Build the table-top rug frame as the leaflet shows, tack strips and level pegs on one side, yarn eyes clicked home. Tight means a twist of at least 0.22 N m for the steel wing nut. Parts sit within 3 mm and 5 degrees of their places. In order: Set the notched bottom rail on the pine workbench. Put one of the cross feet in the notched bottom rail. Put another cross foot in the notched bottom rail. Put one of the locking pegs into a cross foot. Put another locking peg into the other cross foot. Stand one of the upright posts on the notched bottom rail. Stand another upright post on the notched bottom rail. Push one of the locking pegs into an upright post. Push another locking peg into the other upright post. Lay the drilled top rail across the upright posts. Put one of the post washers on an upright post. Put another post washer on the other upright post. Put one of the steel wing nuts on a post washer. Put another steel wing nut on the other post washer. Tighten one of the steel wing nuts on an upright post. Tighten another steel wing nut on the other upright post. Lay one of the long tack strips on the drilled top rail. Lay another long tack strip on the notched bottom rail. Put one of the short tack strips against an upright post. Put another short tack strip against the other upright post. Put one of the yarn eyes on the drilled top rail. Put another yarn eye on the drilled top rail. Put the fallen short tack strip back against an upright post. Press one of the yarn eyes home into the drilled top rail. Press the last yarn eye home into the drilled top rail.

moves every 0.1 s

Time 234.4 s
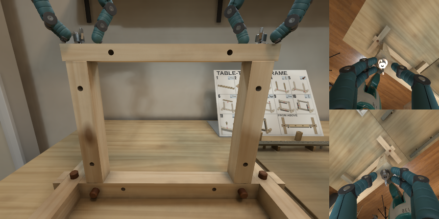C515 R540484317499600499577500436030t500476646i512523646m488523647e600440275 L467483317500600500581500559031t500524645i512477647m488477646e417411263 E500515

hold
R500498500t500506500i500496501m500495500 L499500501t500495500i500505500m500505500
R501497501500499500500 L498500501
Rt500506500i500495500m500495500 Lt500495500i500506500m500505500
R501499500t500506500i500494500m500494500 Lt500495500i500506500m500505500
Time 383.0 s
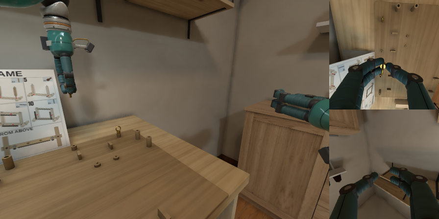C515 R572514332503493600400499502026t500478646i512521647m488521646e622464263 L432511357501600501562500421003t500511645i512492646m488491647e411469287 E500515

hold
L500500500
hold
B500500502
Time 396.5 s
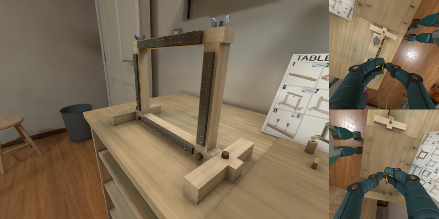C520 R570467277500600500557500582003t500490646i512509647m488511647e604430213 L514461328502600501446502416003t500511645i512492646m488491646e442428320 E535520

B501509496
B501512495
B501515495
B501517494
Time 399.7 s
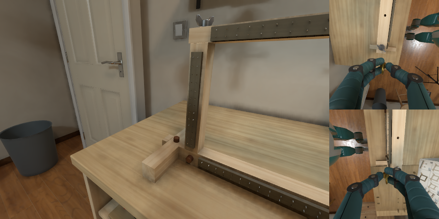C520 R570467277500600500557500582003t500490646i512509647m488511647e604430213 L514461328502600501446502416003t500511645i512492646m488491646e442429321 E535520

B501517494
L501500499 B501515495
B501512495
B501509496
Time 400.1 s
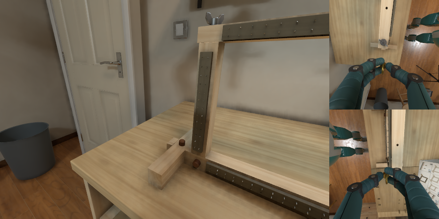C520 R570467277500600500557500582003t500490646i512509647m488511647e604430213 L514461328502600501446502416003t500511645i512492646m488491646e443429320 E535520

B500506498
B500504499
hold
hold
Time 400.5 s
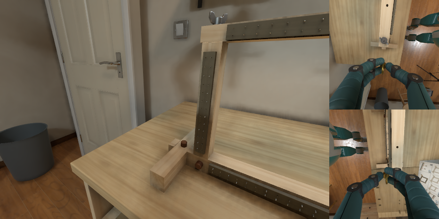C520 R570467277500600500557500582003t500490646i512509647m488511647e604430213 L514461328502600501446502416003t500511645i512492646m488491646e443429320 E535520

hold
E498500
E481499
E452498
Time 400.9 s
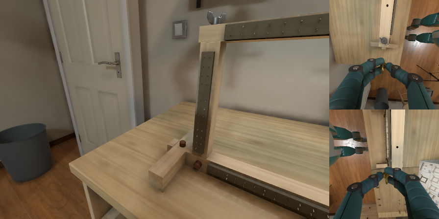C520 R569467278500600500555500583003t500490646i512509647m488511647e604430215 L512461328502600501448502415003t500511645i512492646m488491646e441429319 E534520

E419496
E397495
E393495
E408496
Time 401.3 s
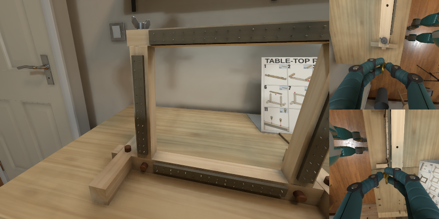C519 R545468300500600500520500598003t500490646i512509647m488511647e602430255 L473462325501600502483502401003t500511645i512492646m488491646e411429290 E512519

E440497
hold
hold
hold
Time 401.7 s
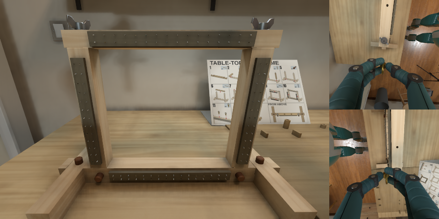C519 R530468307500600500500500600003t500490646i512509647m488511647e594431275 L454462318501600502504502400003t500511645i512492646m488491646e400429270 E500518

hold
hold
hold
R489502507501500500500 L502514500
R477505515502499500500 L503526500500499500500
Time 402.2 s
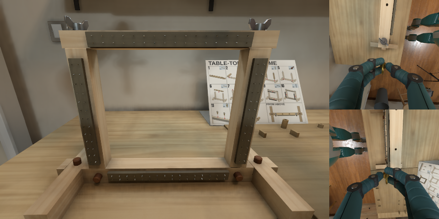C519 R526469310499600501499499600003t500490646i512509647m488511647e592431276 L454466317500600502504502400003t500511645i512492646m488491646e399430270 E500518

R467508521502498500500 L501520501
R466509522503499501500 L500506501
R478512514
R492515505501500500500i500496498m500493497
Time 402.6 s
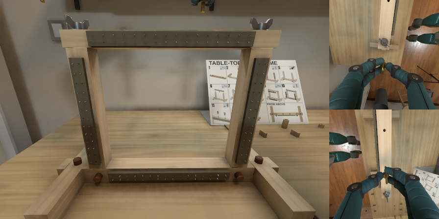C519 R515473317499600504497496600003t500490646i512509647m488511647e581433282 L454469317501600502505502400003t500511645i512492646m488491646e399432270 E500518

R499513501
R500510500 L500500500
R500505500m500494498
Ri500497499
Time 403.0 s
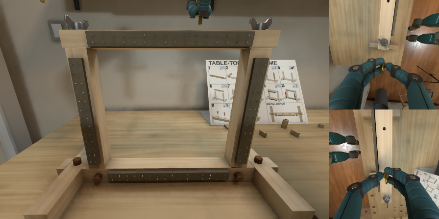C519 R514477317499600504497496600002t500490646i512509646m488511647e581435283 L454469317501600502505502400003t500511645i512492646m488491646e398432270 E500518

hold
hold
R500503501499501500500
R500506502498502499500
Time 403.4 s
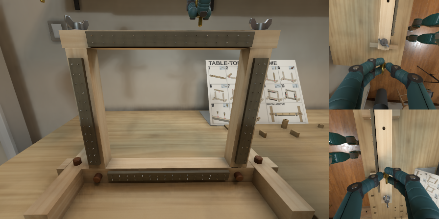C519 R514478317499600503498497600003t500490646i512509647m488511647e581435283 L454469317501600502505502400003t500511645i512492646m488491646e398432270 E500518

R500506501
R499504500
R500503500
R500502500
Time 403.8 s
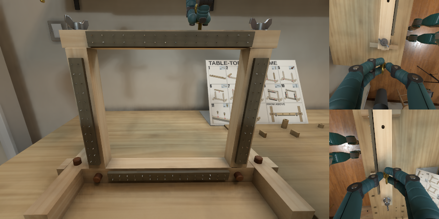C519 R514479317500600502499498600003t500490646i512509647m488511647e580436283 L454469317501600502505502400003t500511645i512492646m488491646e398432270 E500518

R500501500
R499500500
hold
R500500501
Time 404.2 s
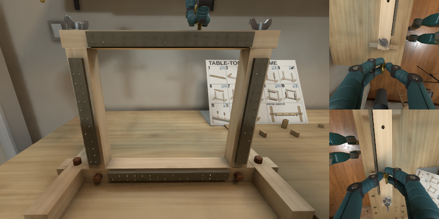C519 R514480317500600502499498600003t500490646i512509647m488511647e580436283 L454469317501600502505502400003t500511645i512492646m488491646e398432270 E500518

R501500500
R501501499
hold
R500501499
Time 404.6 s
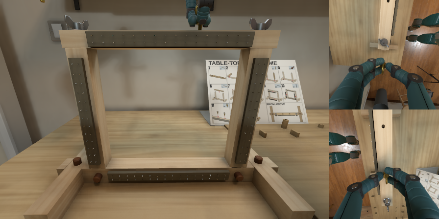C519 R514480317500600502499498600003t500490646i512509647m488511647e580436283 L454469317501600502505502400003t500511645i512492646m488491646e398432270 E500518

R500502500
R500502501
hold
R500501500
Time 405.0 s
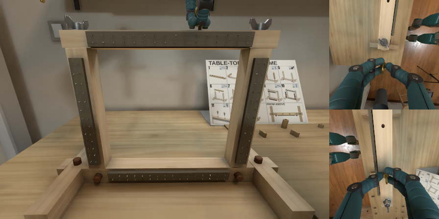C519 R514481317500600502499498600003t500490646i512509647m488511647e581437284 L454469317501600502505502400003t500511645i512492646m488491646e398432270 E500518

hold
R500500500
hold
R500501500
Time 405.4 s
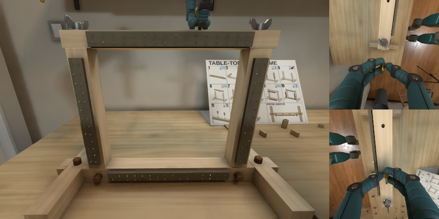C519 R514481317500600502499498600003t500490646i512509647m488511647e581437284 L454469317501600502505502400003t500511645i512492646m488491646e398432270 E500518

R500502500500499500500
R500503500
R500502500
hold
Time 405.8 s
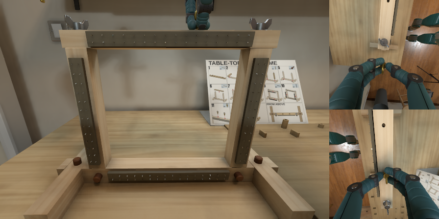C519 R514482317500600502498498600003t500490646i512509647m488511647e581437284 L454469317501600502505502400003t500511645i512492646m488491646e398432270 E500518

hold
Rt500504498i500497499m500495498
Rt500501499i500499499m500498499
Rt500499500i500501500m500501500
Rt500498500i500502500m500502500
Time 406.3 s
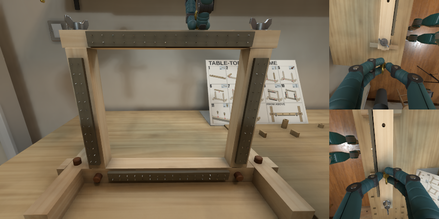C519 R514482317500600502498498600005t500489646i512510647m488512647e581437284 L454469317501600502505502400003t500511645i512492646m488491646e398432270 E500518

R500499500t500497500i500504500m500504500
Rt500496500i500505500m500504500
Rt500494500i500507500m500506500
Ri500505500m500503500
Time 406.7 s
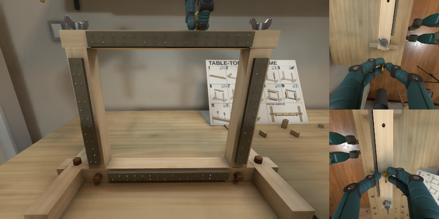C519 R514482317500600502498498600016t500484646i512516647m488517647e581437284 L454469317501600502505502400003t500511645i512492646m488491646e398432270 E500518

hold
Ri500501500
hold
R500496500e499495498
R500492500
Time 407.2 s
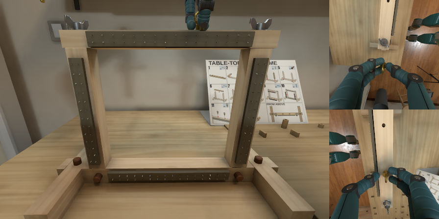C519 R514481317500600502498498600019t500482646i512517647m488518647e580436283 L454469317501600502505502400003t500511645i512492646m488491646e398432270 E500518

R500488500
R500487500
R500485501504500500500
R500487502509500500500
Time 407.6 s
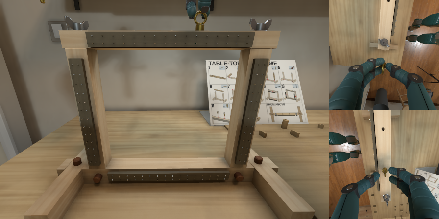C519 R514476318500600504498496600019t500482646i512517647m488518647e580434282 L454470317501600502505502400003t500511645i512492646m488491646e398432270 E500518

R500490503513500501500
R500493504515500501500
R501494505516500501500
R500495505516500501500
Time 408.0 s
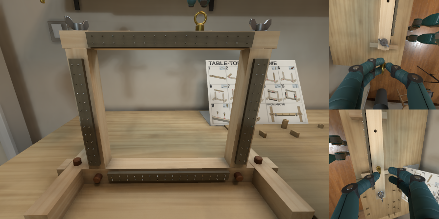C519 R514472319499597522498478597019t500482646i512517647m488518647e584431280 L454469317501600502505502400003t500511645i512492646m488491646e398432270 E500518

R500496504516500501500
R500498503514500500500e507494494
R500502502508500500500
R500504501
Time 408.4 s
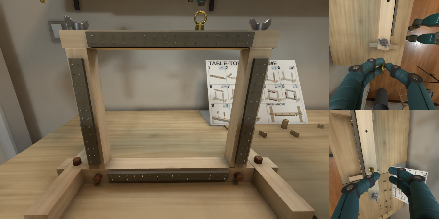C519 R514471322498590544499456590019t500482646i512517647m488518647e587429277 L454469317501600502505502400003t500511645i512492646m488491646e398432270 E500518

hold
hold
hold
R500501500
R500503500
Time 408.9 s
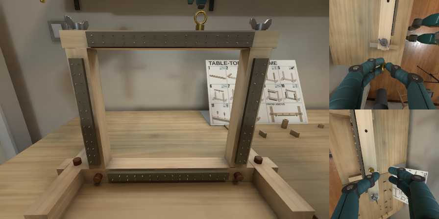C519 R514472322498590544499456590019t500482646i512517647m488518647e588429278 L454469317501600502505502400003t500511645i512492646m488491646e398432270 E500518

R500504500
R500504500
R500503499
R500504499
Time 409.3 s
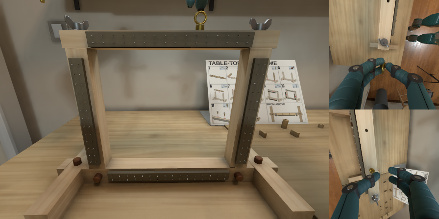C519 R514473322498590544499456590017t500483645i512517647m488518647e588430278 L454469317501600502505502400003t500511645i512492646m488491646e398432270 E500518

R500504500
R500505500
R500506500t500496501
R500506501
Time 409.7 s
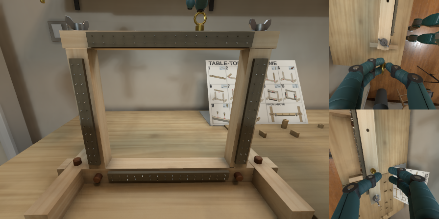C519 R514474321498590544499456590014t500486644i512517647m488518647e588430278 L454469317501600502505502400003t500511645i512492646m488491646e398432270 E500518

R500507501t500493503
R500507501t500492503
R501508501t500490504
R501509501t500488505
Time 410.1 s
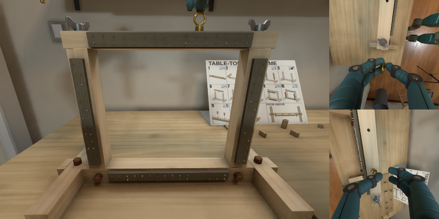C518 R514474321498590544499456590012t500488643i512517647m488518647e588431278 L454470317501600502505502400003t500511645i512492646m488491646e398432270 E500518

R500510501t500486505
R500511501t500484506
Rt500482506
R501511501t500480507
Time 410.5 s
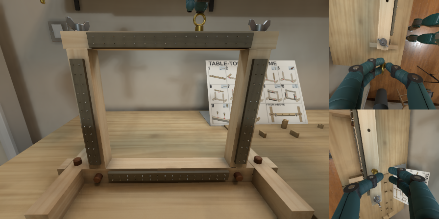C518 R514475321498590544499456590011t500490642i512517647m488518647e588431278 L454470317501600502505502400003t500511645i512492646m488491646e398432271 E500518

Rt500478507
R501511502t500476507
Rt500475507
Rt500474507
Rt500473507
R501511502t500471507
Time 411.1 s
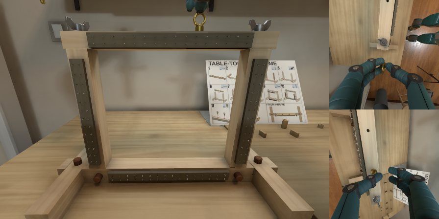C518 R514475321497590544499456590013t500487643i512517647m488518647e588431278 L454470317501600502505502400003t500511645i512492646m488491646e398432271 E500518

R501511502t500471507
R501510502t500471507
R501510502t500471507
R501509502t500472506
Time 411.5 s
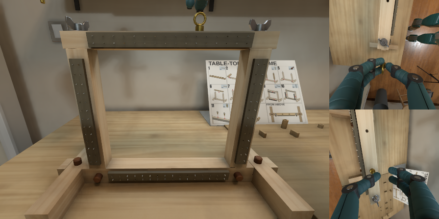C518 R514474322497590544499456590017t500484645i512517647m488518647e588431278 L454470317501600502505502400003t500511645i512492646m488491646e398432271 E500518

R501509502
R501509502
R501509502t500477504
R501509501t500479504
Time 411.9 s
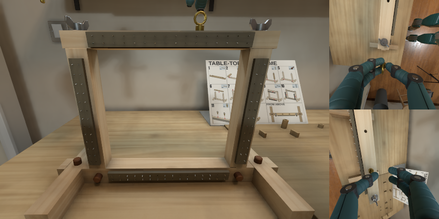C519 R514473322497590544499456590022t500478646i512517647m488518647e588430278 L454469317501600502505502400003t500511645i512492646m488491646e398432270 E500518

R501509500t500481503
R501508500t500482503
R501508501t500484503
R501508501t500486503
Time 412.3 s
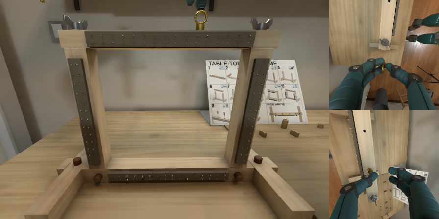C519 R514472322498590544499456590024t500477647i512517647m488518647e588430278 L454469317501600502505502400003t500511645i512492646m488491646e398432270 E500518

R501507501t500488503
Rt500489502
Rt500491502
Rt500492502
Rt500493502
Rt500494502
Rt500494501
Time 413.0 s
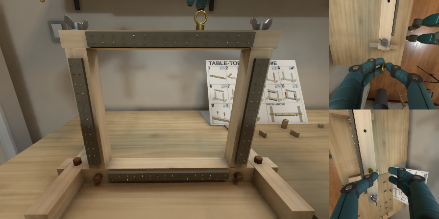C519 R514472322498590544499456590022t500479647i512517647m488518647e588430278 L454469317501600502505502400003t500511645i512492646m488491646e398432270 E500518

Rt500495501
R501504500t500495501
hold
R500502500t500495502
Rt500496501
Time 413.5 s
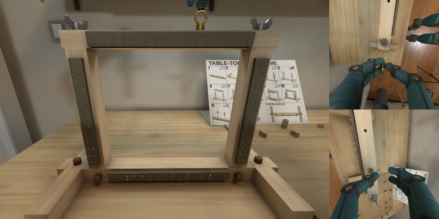C519 R514473322498590544499456590021t500480646i512517647m488518647e588430278 L454469317501600502505502400003t500511645i512492646m488491646e398432270 E500518

R500500500t500497501
R501499499
R500497499t500499500
R500495500
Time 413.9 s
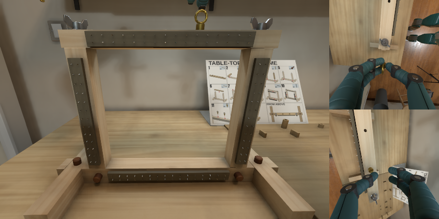C519 R515472322498590544499456590023t500477647i512517647m488518647e588430278 L454469317501600502505502400003t500511645i512492646m488491646e398432270 E500518

Rt500503499
Rt500504499
hold
hold
